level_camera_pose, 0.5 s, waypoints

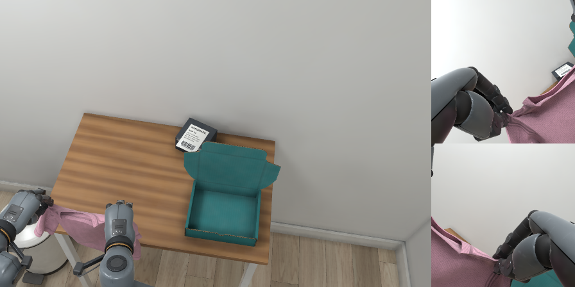R -179 1030 504, -7 84 54, -5 -54 84, 0, tips 16 39 124, 24 50 125, 6 51 126, -13 47 121. L -368 1034 524, 16 85 51, -25 53 -81, 0, tips 15 -47 120, 24 -56 125, 6 -53 124, -13 -48 121. Base. Camera 1323, 6 81 59, 100 -8 0
R455758376493584554495446584000t500500500i500500500m500500500r500500500 L408759381516585551475553419000t500500500i500500500m500500500r500500500 B500500500

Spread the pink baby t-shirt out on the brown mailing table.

R457769377494586551493449586000t505532486i498481492m500489495r500501500 L410770382515586548475550417000t505483491i498518492m500506497
